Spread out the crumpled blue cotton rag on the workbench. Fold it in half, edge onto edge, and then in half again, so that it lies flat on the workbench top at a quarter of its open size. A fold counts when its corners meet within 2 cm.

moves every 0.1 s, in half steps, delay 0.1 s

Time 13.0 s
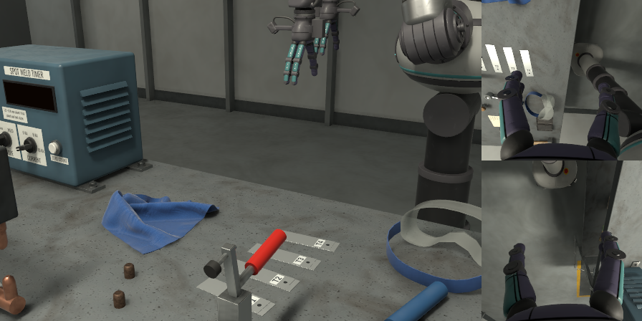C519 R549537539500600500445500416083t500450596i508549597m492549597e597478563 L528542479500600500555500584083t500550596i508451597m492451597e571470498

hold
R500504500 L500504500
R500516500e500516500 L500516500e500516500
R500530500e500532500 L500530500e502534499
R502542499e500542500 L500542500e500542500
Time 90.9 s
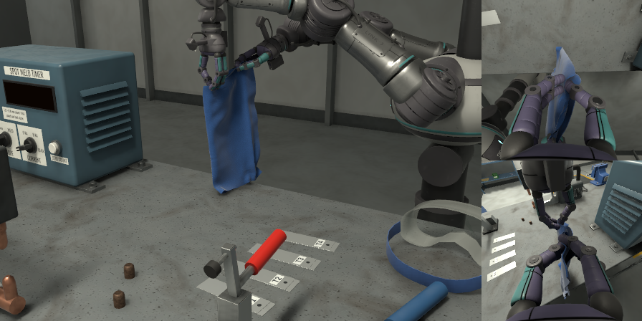C519 R498542505423538449445500584000t500501595i508502598m492510596e577532558 L484548494500600499424501565000t500508596i508498597m492498596e537518495

L491498510501502502500
hold
L500500500
R500498500
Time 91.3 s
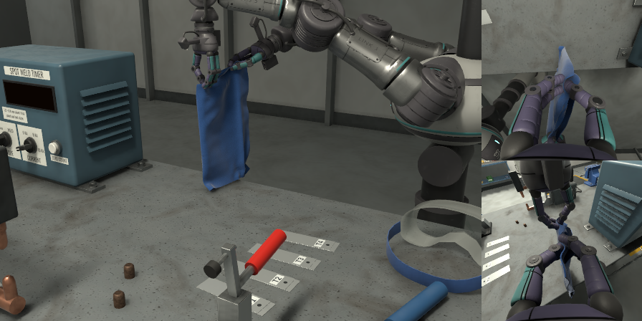C519 R496542507421537451448501585000t500501595i508502598m492510596e577532558 L482548496500600500425500566000t500508596i508498597m492498596e536520494

hold
hold
hold
hold
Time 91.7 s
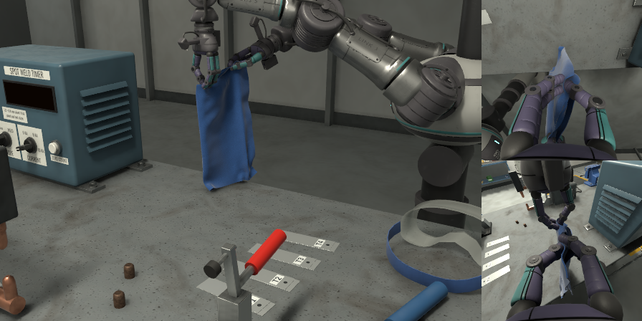C519 R496542507421537451447500585000t500501595i508502598m492510596e577532557 L482548496500600500425500566000t500508596i508498597m492498596e536520494

R502498499
hold
hold
R500498500
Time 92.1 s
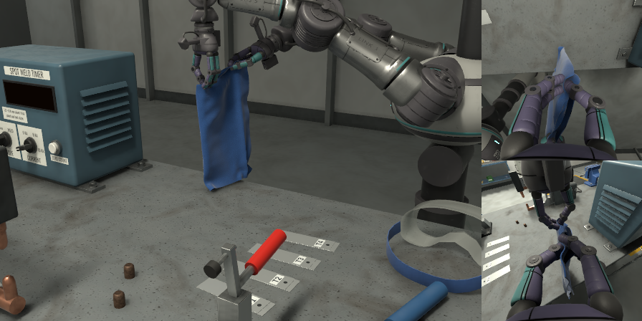C519 R496542507421537451447500585000t500501595i508502598m492510596e577532557 L482548496500600500425500566000t500508596i508498597m492498596e536520494

hold
hold
hold
hold
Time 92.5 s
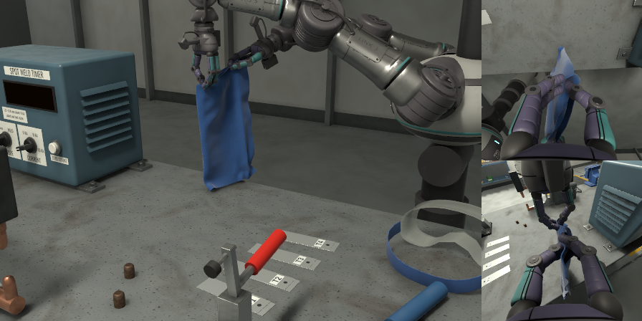C519 R496541507421537451447500585000t500501595i508502598m492510596e577532557 L482548496500600500425500566000t500508596i508498597m492498596e536520494

hold
hold
hold
hold
hold
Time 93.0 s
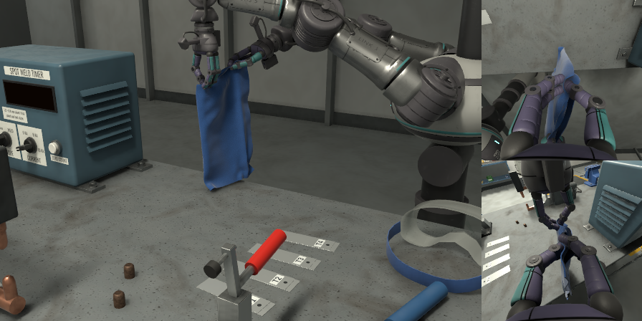C519 R496541507421537451447500585000t500501595i508502598m492510596e577532557 L482548496500600500425500566000t500508596i508498597m492498596e536520494

hold
hold
hold
R502506499500498500500 L502504499
R503512497 L505510496
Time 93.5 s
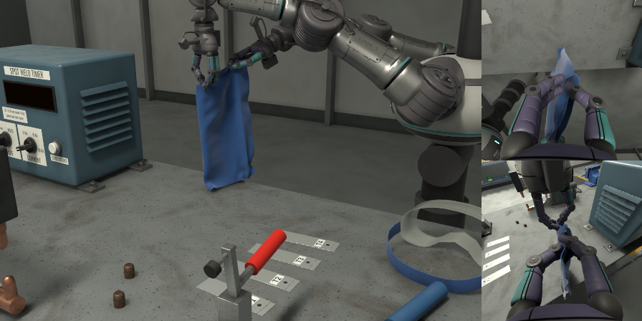C519 R496542507421537451447500585000t500501595i508502598m492510596e577533558 L482548496500600500424500566000t500508596i508498597m492498596e536520494

R506516493502498499500 L506516493
R511520489502496499500 L509518490
R518516480500490500500 L518516480500496500500
R524512472502486499500 L529510468500492500500
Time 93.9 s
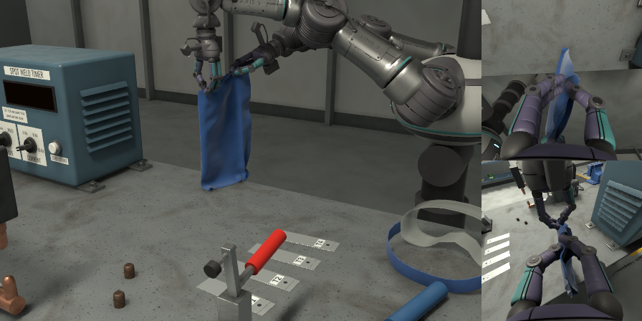C519 R497545506422538450446500584000t500501595i508502598m492510596e577533558 L484551494500600500424500566000t500508596i508498597m492498596e538518496

R531508467502484499500 L537506461500490500500
R535506463502482499500 L538506458500488500500
R537506463500484500500 L540506459500490500500
R537506463498488501500 L540508459500492500500e525484510
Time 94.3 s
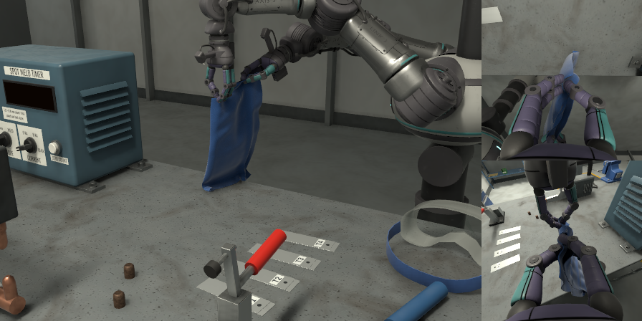C519 R505547498430539440435499576000t500501595i508502598m492510596e577533560 L492553486500600500419500559000t500508596i508498597m492498596e547511499

R537506463498488501500 L540508459497492499500
R537508463498488501500e508478493 L541508461497490499500
R538510465499490503500e509474490 L541508461
R540512464497490503500e506484493 L541510461500496500500
